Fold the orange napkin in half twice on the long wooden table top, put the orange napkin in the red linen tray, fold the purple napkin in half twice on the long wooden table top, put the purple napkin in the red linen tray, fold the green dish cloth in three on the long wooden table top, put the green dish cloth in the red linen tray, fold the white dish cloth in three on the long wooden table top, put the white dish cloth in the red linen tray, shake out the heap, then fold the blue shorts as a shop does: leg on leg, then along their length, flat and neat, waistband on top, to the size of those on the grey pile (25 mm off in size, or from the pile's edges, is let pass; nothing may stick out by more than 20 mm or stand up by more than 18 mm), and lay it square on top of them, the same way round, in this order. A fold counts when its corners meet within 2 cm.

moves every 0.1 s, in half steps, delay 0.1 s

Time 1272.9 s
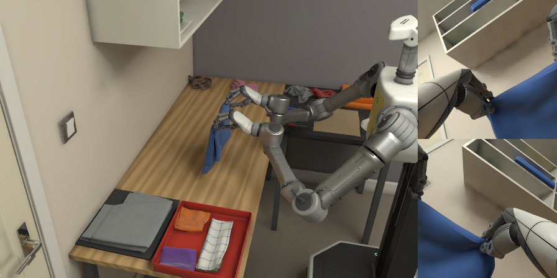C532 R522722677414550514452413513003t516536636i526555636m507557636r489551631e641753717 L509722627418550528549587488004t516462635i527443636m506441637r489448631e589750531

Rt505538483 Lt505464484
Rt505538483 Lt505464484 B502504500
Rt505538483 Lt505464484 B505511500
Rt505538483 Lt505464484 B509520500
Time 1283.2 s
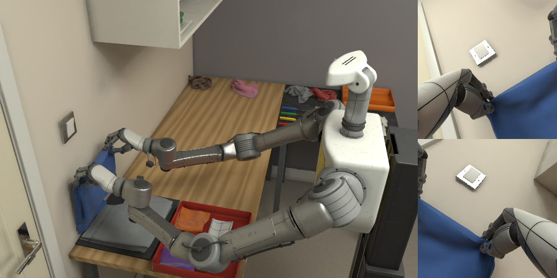C532 R402732595416552514450414513003t516536636i526555636m507557636r489551631e540739608 L389732543419552527550586488004t516462635i527443636m506441637r489448631e502736463

R526528494500500494500t505538483 L524528492498500494500t505464484e508512488
R528526492500500494500t505538483e514512508 L528526492498500494500t505464484
R528526494498500494500t505538483e514512508 L528526492498500494500t505464484
R526526494498500494500t505538483 L526528494498500494500t505464484
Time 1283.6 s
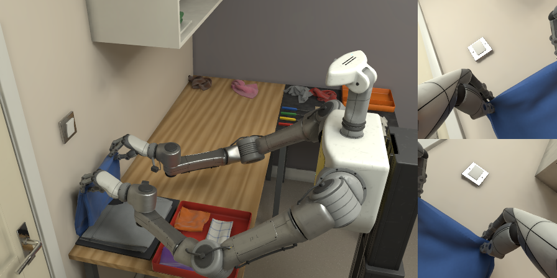C532 R407739593418555514446417514003t516536636i526555636m507557636r489551631e545743610 L394738542421555527554583486004t516462635i527444636m506441637r489448631e504740459

R522530496498500492500t505538483 L522528496498500492500t505464484
R520530496498500490500t505538483 L520532496498500490500t505464484
R520530496498500490500t505538483 L520532496498500490500t505463484i493520491
R520532496498500490500t505538483 L520532494498500492500t505463484
